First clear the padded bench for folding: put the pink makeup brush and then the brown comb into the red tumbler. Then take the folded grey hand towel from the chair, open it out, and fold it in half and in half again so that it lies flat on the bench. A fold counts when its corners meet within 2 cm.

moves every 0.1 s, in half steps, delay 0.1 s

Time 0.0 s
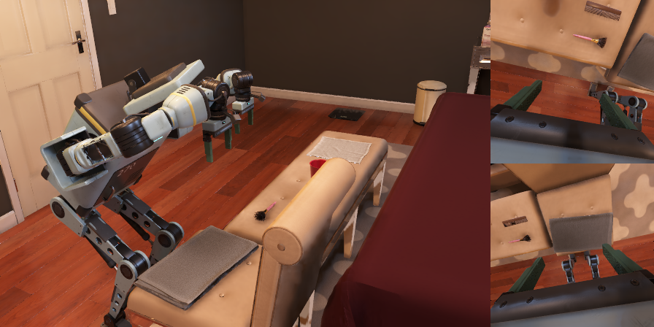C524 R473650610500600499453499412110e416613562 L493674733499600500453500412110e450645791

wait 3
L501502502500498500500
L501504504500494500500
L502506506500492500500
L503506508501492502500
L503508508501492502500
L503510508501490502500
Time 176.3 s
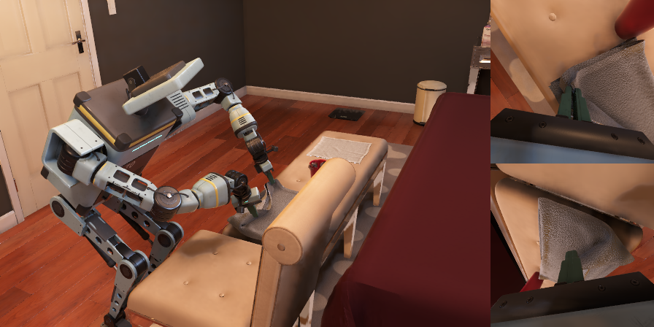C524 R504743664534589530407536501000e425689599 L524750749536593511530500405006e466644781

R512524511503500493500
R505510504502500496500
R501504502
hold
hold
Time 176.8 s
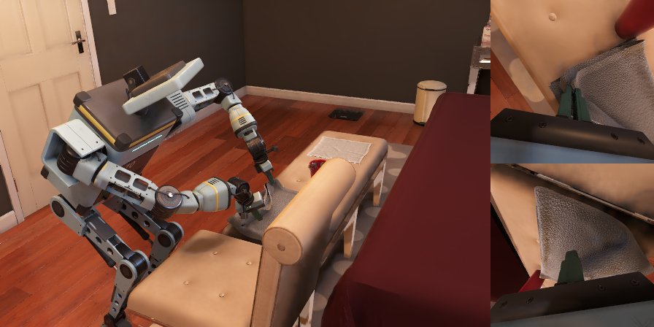C524 R508749667539586533409541501000e425691604 L524750749536593511530500405006e466644781

R498510501502500499500
R497520502
R491532504
R481534508
R468526513498500504500
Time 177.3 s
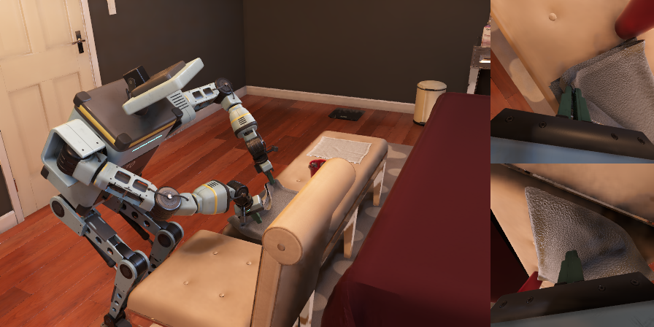C524 R506754668540586533409541501000e423692605 L524750749536593511530500405006e466644781

R456512517497500510500e494510492
R449506521498498511500e496506491
R449502521498498514500
R447502523498498514500
R449500521496498512500
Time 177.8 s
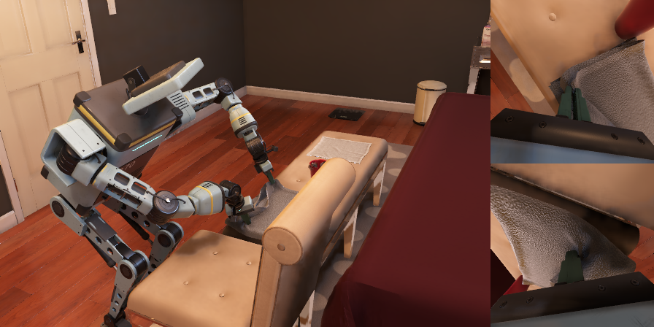C524 R496756672533589532406534500000e421695603 L524749749536593511530500405006e466643781

R454502518498498511500
R464502515497500510500
R479502508
hold
hold
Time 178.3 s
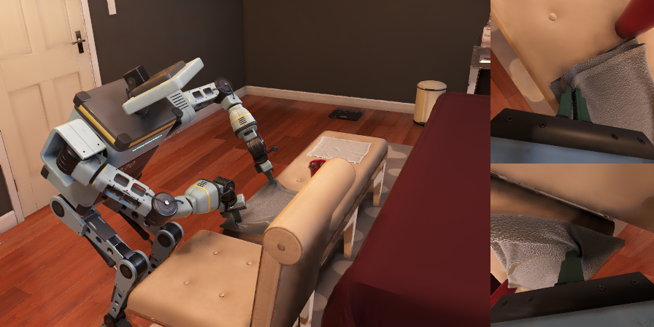C524 R485756676525592530404527499000e420698604 L524750749536593511530500405006e466643781

hold
R505500497
R513502494500500497500
R521504488
R526504484499500496500
R529502482501500494500e508490494
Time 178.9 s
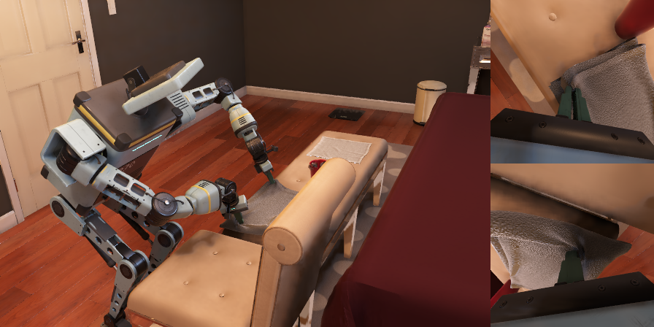C524 R488757675526592530404528499000e420697604 L524750749536593511530500405006e466643781

R529502482501502494500
R523502484499502496500
R516500491
R509500496500500497500
hold
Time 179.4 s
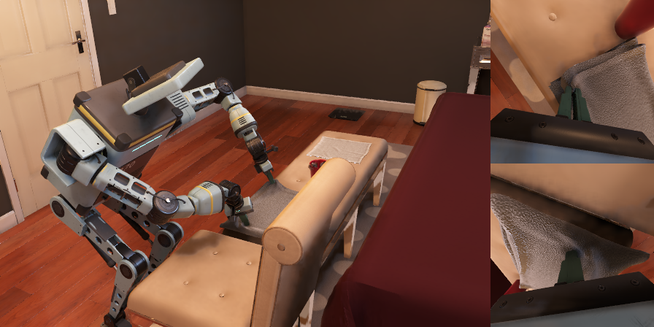C524 R494757671530591530405531500000e421696603 L524750749536593511530500405006e466643781

hold
hold
R500488497
R504472495501500502500
R520460486502502499500
R534458476502504496500
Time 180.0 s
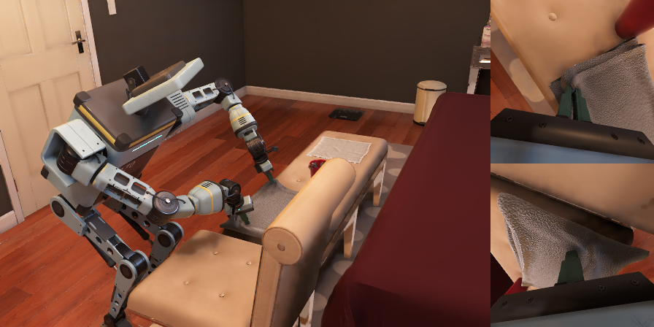C524 R495754670530590530405532500000e422695602 L524750749536593511530500405006e466643781

R555466464504506492500
R570480453504508488500e513480491
R566500455504508485500e508488494
R555512464505506482500e500498497
R539520475503504483500
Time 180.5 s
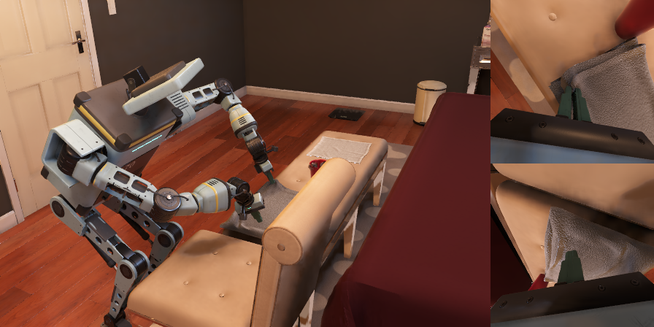C524 R509748661539587531408539506000e425691599 L524750749536593511530500405006e466644782

R526522482501502487500
R514514492
R505504497500500497500
hold
hold
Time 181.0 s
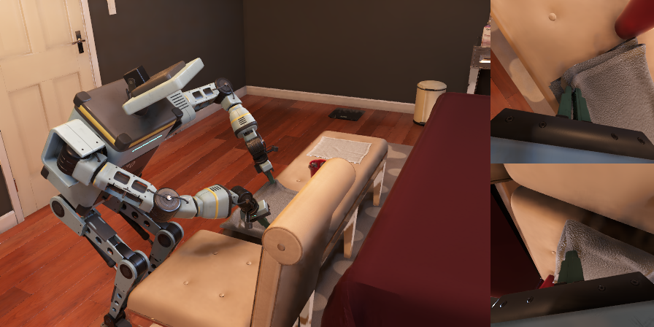C524 R515752657547582532412547508000e424692600 L524750749536593511530500405006e466644781

hold
R500504500502500499500
R500510500502500496500
R500512500504500495500
R500510500504500495500
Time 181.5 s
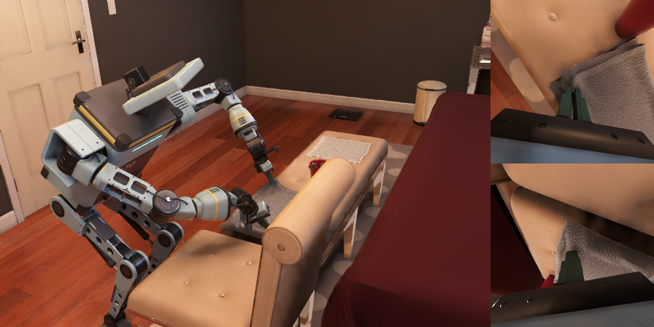C524 R515753656549581532413549509000e423692600 L524750749536593511530500405006e466644781

R500510500504500495500
R500510500504500495500
R502512499502500496500
R502512499502500496500
R500510500504500495500
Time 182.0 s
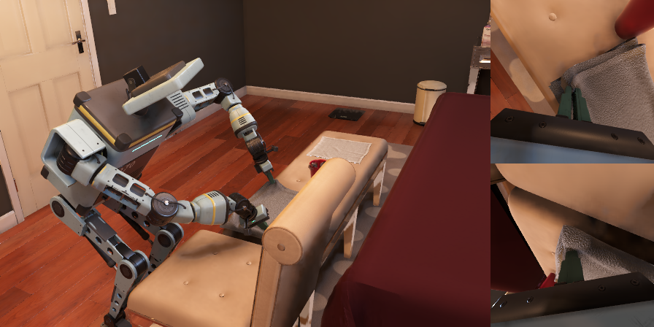C524 R515756656552578535416553510000e421695600 L524750749536593511530500405006e466644781

R500510500504500495500
R500510500502500496500
R500512500502500496500
R500500500500500500500
R500496500
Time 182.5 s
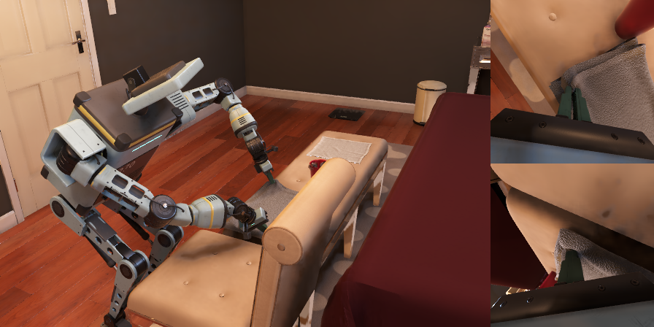C524 R515758656556574537418556511000e420697599 L524749749536593511530500405006e466644781

hold
hold
hold
hold
R505502497502500496500
R511502495504502492500
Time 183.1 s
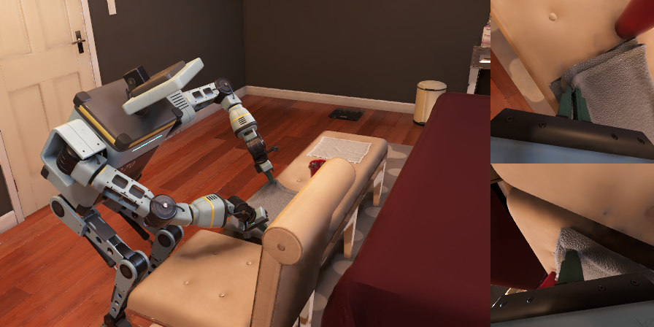C524 R516757656555575537417555511000e420697599 L524750749536593511530500405006e466644781

R517502490505502489500
R522500487505502487500
R520502486505502487500
R515502490503502490500
R510502493501502494500
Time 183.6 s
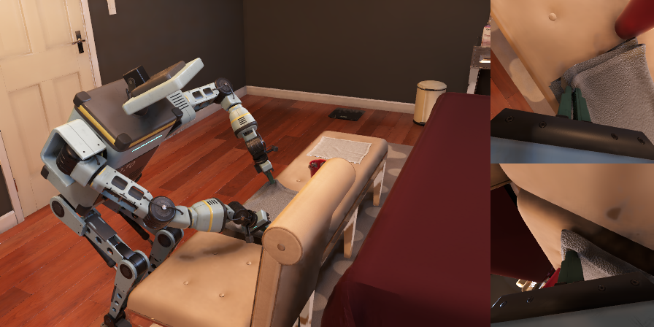C524 R520757654563567539424563515000e419698599 L524749749536593511530500405006e466644781

hold
hold
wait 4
R507502495503502493500
R511496492506502488500
R506476491502500496500
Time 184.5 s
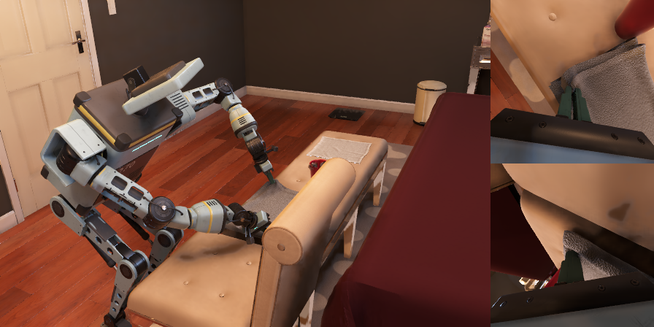C524 R521757653566564540426565517000e418699599 L524750749536593511530500405006e466644781

R495454496495496506510
R475448510488490514509e506484464
R453458523483486514516e509484467
R438470529479482515500e506486474
R429474535474480516518e507484483
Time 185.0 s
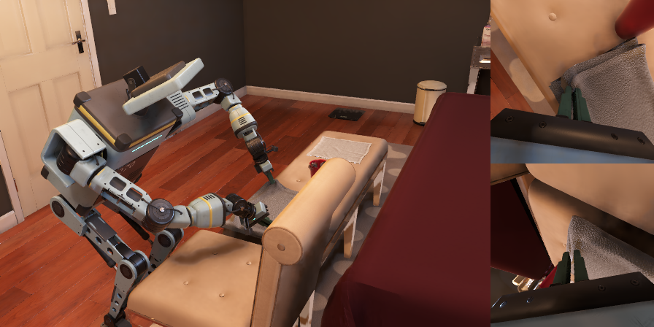C524 R516747655560570539422562508009e419697592 L524750749536593511530500405006e466644782

R426478538473478517500e511482492
R424478539474478516510e514480500
R426482540474478516500
R425486543474476516508
R425492546479476512500
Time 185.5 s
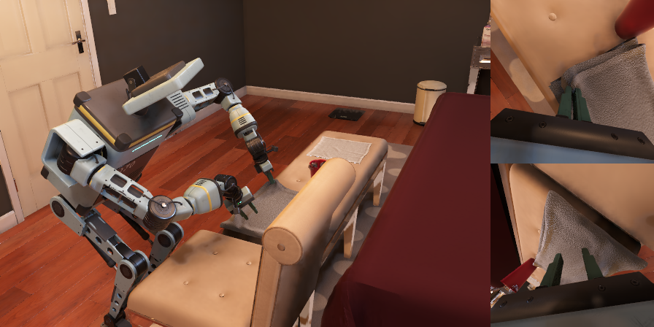C524 R497741664543585530415549480037e422693590 L524749749536593511530500405006e466644781

R421498548486476508508e505496514
R419506552492476503500e500504510
R420512554496474501507e495512511
R421516558498474501500e492516516
R421518558500474500508e491516521
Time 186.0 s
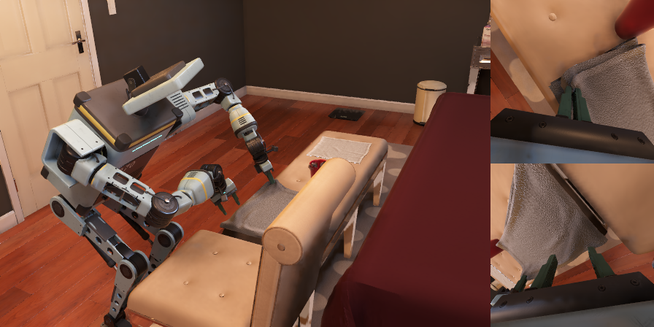C524 R476741677531591527421541455060e422693594 L524750749536593511530500405006e466644782

R421520558499474498500e490516524
R429520552497476500500e493514525
R447514540498482501500e495510521
R466508524500490500500e496506512
R484504512500496500500
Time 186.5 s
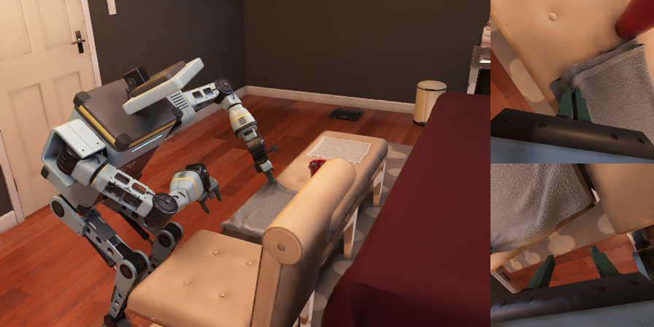C524 R457746692525591532432540438068e420697600 L524750749536593511530500405006e466644781

R495502503500498500503
hold
hold
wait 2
L496506505
L494514512
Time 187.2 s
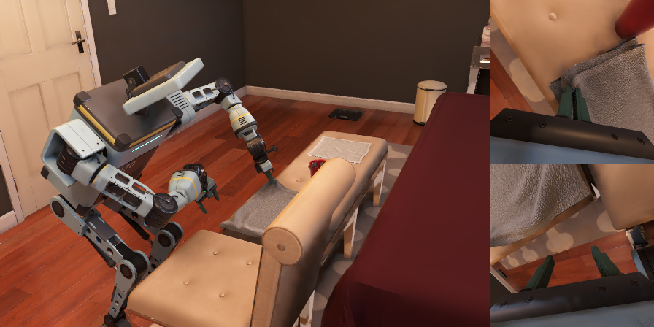C524 R455747693525591533434541437071e420697601 L524750749536593511530500405006e466644781

L490524517
L490528517
L493526515
L497524510
L498518504
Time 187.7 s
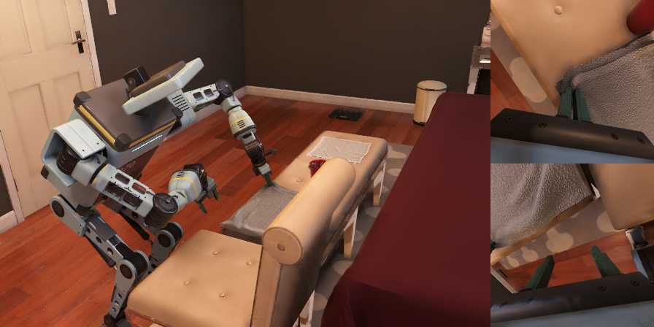C524 R455747693525591533434541437071e420697601 L522755753536593511530500405006e466645781

L498512501
hold
hold
hold
L498502501
L497504502500500500512
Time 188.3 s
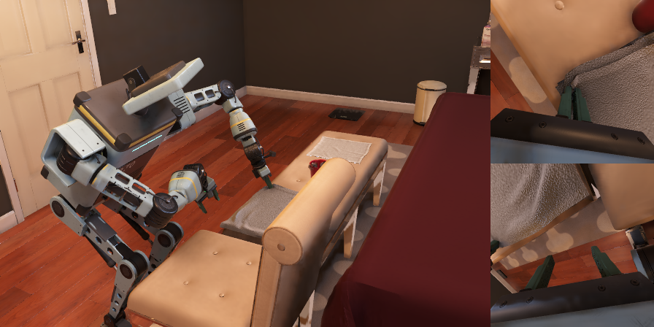C524 R455747693525591533434541437071e420697601 L521758753536593511530500405006e468645779

L495504503
L494504502500500500523
L493502500
L491500501
L494498502
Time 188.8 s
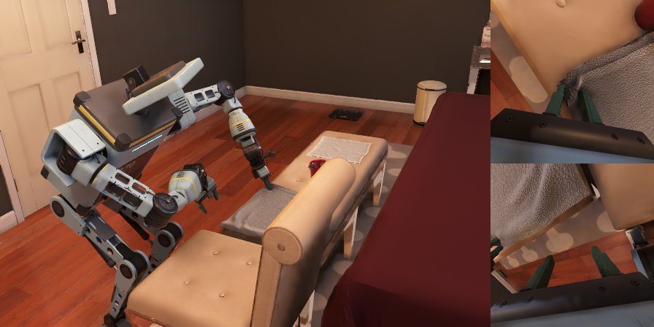C524 R455747693525591533434541437071e420697601 L520759754536592511530500405031e467646780

L497494502
L500476503
L502456499
L503444490e408574553
L501440487
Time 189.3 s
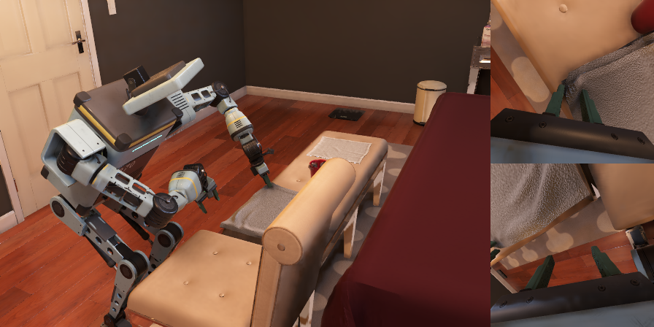C524 R455747693525591533434541437071e420697601 L519753754536592511531500405031e458651787

L499452496
L500472497
L500490500
hold
hold
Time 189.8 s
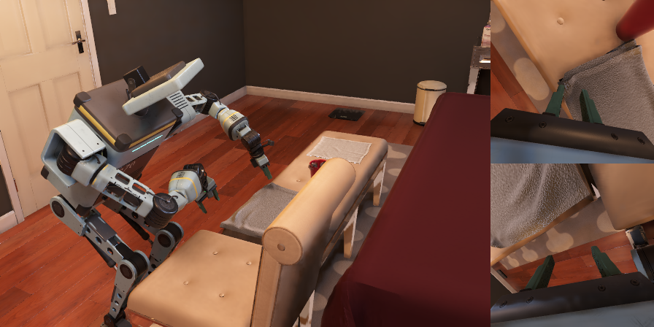C524 R455747693525591533434541437071e420697601 L519744752536593511530500405031e447660792

L500500503500506500500
L499500506500514497507
L498500511500526497500
L498500514499534496508
L498500514499538496500
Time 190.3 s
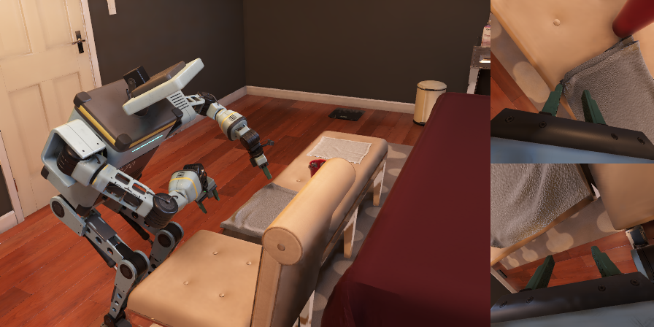C524 R455747693525591533434541437071e420697601 L519744754538592507520499402038e443662793

L496502515501540494505
L496502515501540494500
L496502515499540496506
L498502514499538496500
L499504516501538494503
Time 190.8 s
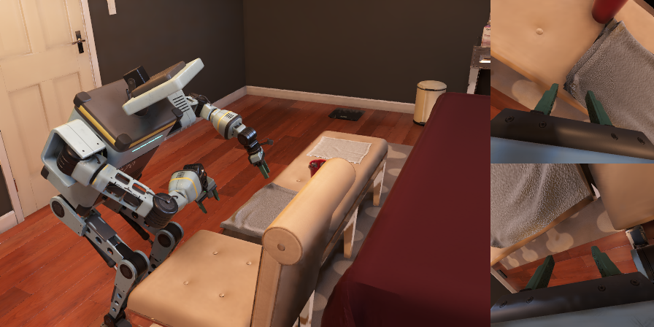C524 R455747693525591533434541437071e420697601 L518744757541591492484499401053e433664796

L499506516499540496500
L498508514499540496500e498482504
L498508514499540496500e506488501
L498508514498540497500e500500500
L499512516498540497500
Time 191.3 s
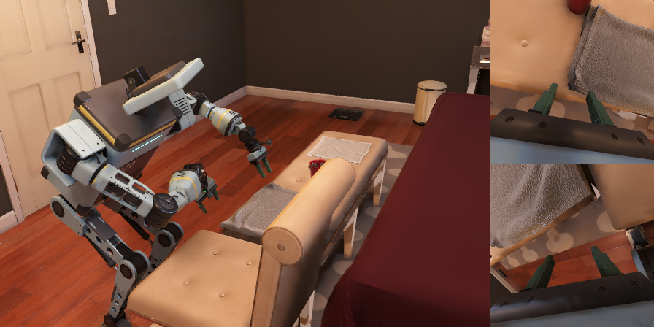C524 R455747693525591533434541437071e420697601 L518745761539589476450499413056e431661797

L499512513498540497500
L501512512498540497500
L499514513497540495500
L500514514497540495500
L500514514498540497500
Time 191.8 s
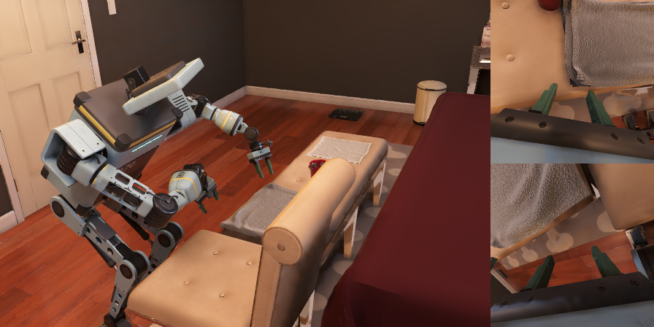C524 R455747693525591533434541437071e420697601 L517749765530587461422499437056e433666795

L500514514498540497500
L499514513498536497500
L500510510498526497500
L500504507499518498500
L500502503
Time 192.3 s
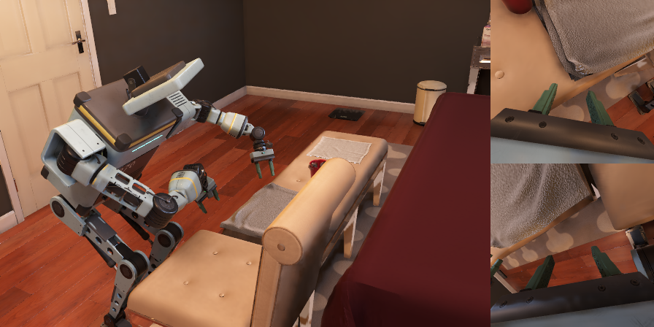C524 R455747693525591532434541437071e420697601 L517752769518585450406500466056e439671792

hold
hold
hold
L496508491500500500510
L491516477500500500528
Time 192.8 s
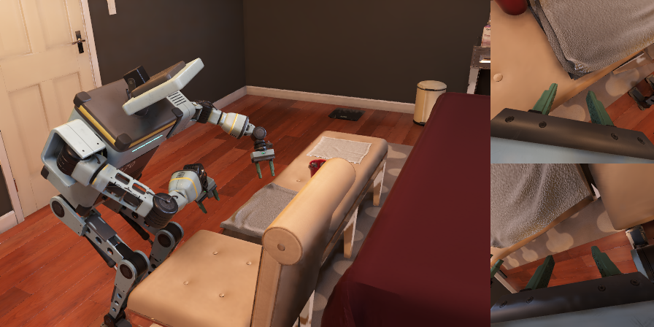C524 R455747693525591533434541437071e420697601 L517753769516585449405500469056e440672792

L486526466e497504500
L485532462
L492530474
L496524488
L500514497
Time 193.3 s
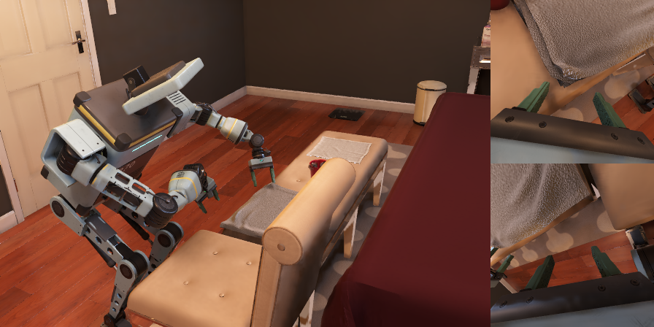C524 R455747693525591533434541437071e420697601 L514760761516585449405500469084e439674791

L500506500500502500500
hold
hold
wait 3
L500504500
L500508500
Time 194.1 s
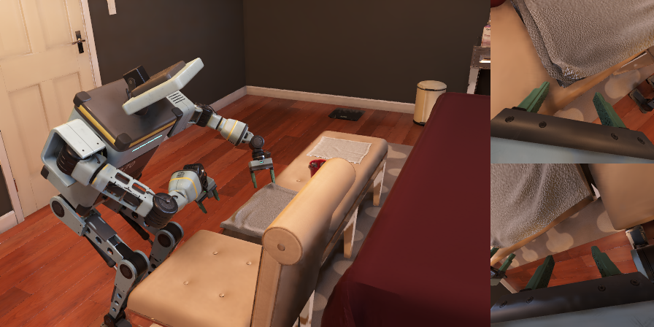C524 R455747693525591533434541437071e420697601 L514761761516585449405500470084e439675790

L500510500
L500508500
L500500500
hold
hold
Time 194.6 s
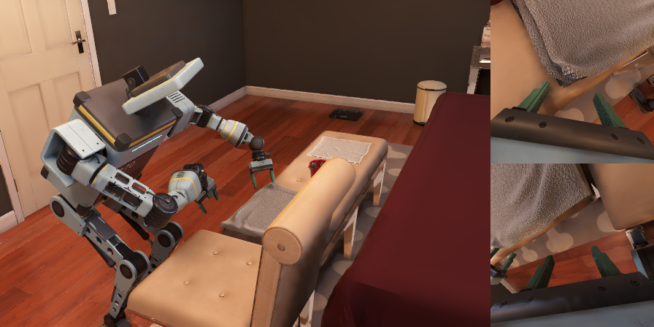C524 R455747693525591533434541437071e420697601 L514762761516585449405500470084e439676790

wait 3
L498498497
L496498491
L498498484
L502498482
L504494485
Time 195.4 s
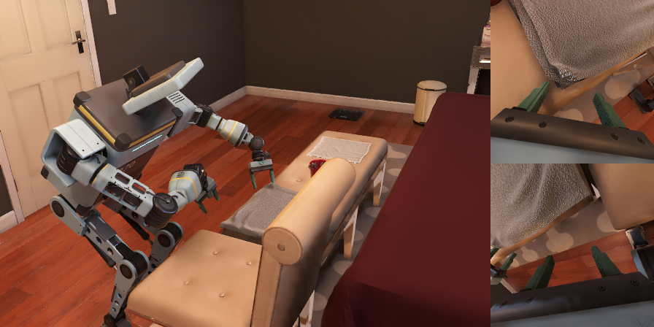C524 R455747693525591533434541437071e420697601 L514762759516585449405500470084e439676790

L505488489
L503480490
L502474489
L504470488
L504470488
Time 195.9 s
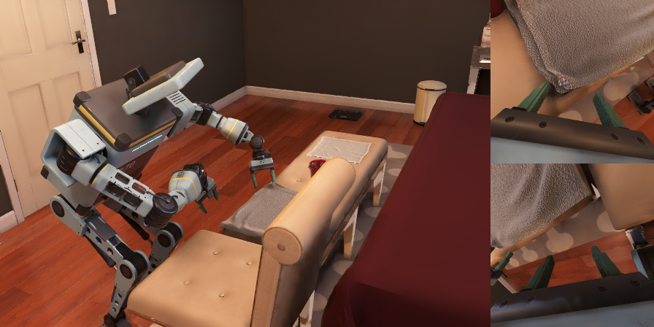C524 R455747693525591533434541437071e420697601 L515758756516585449405500470084e440673791

L504474488
L502478489
hold
L500496497
hold
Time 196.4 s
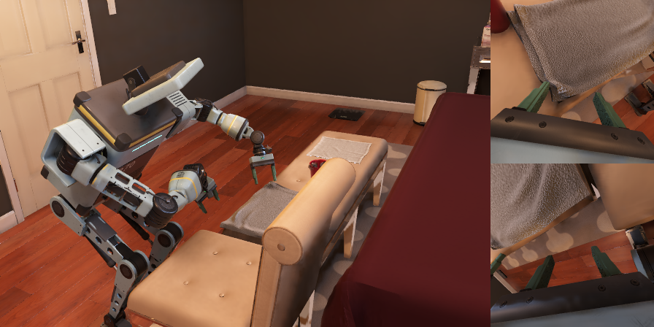C524 R455747693525591533434541437071e420697601 L516752753516585449405500470084e440669792

hold
hold
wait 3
L487500516
L476502532e474500508
L473512531
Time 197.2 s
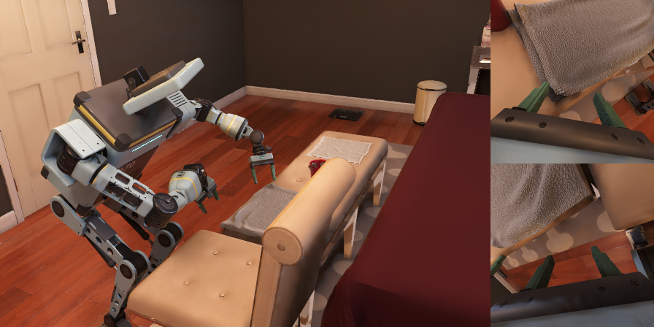C524 R455747693525591533434541437071e420697601 L514752755516585449405500470084e439670793

L481520521
L490526507
L499526498
L505516489
L505506482
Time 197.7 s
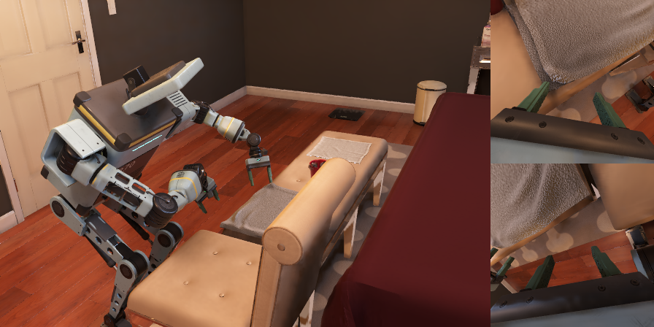C524 R455747693525591533434541437071e420697601 L511757758516585449405500470084e435672793

L507500478
L507498478
L505494482
L504488485
L504482488
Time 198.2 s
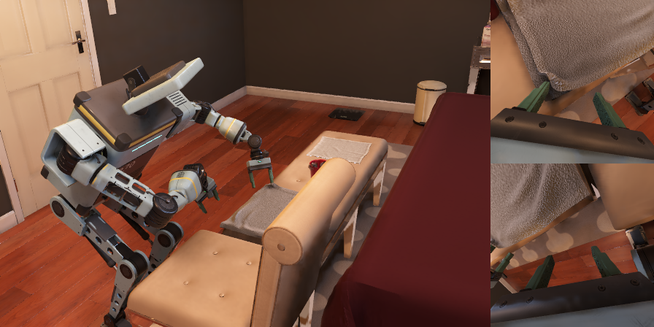C524 R455747693525591533434541437071e420697601 L512757753516585449405500470084e438672792

L504476488
L504474488e503480505
L503472490
L503474493
L500478497
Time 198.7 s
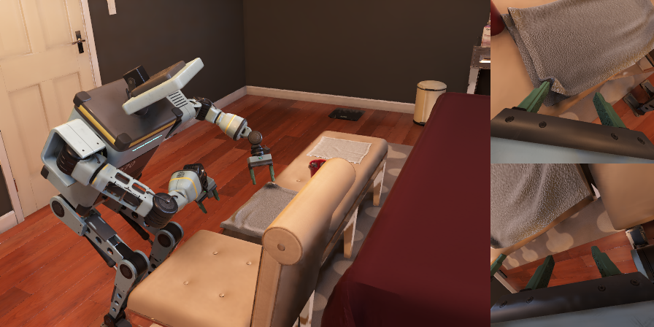C524 R455747693525591533434541437071e420697601 L513750750516585449405500470084e438668793

L500486500
hold
hold
hold
hold
L505498497500494500491
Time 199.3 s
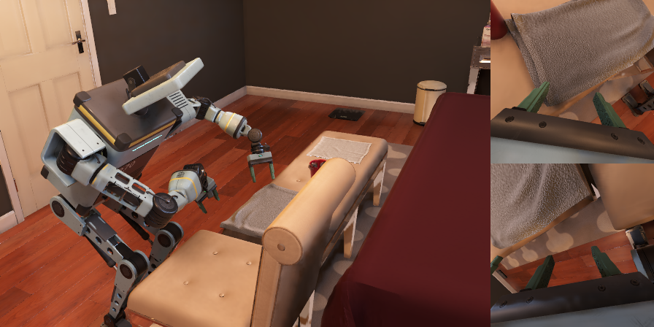C524 R455747693525591533434541437071e420697601 L513748750516585449405500470084e437667794

L510496493500488500468
L517492486498480501500
L523488481498472501466
L527488479498468501500
L528488480498466501469e519480499
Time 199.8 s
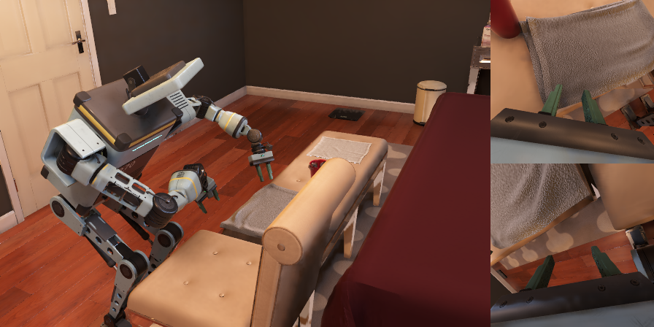C524 R455747693525591533434541437071e420697601 L517746747524584452411499454031e438666794

L531490478498466501500e523472498
L534492476498466501486e533470494
L536494475498466501500e544466489
L536496475501464502500
L535498473501464502500
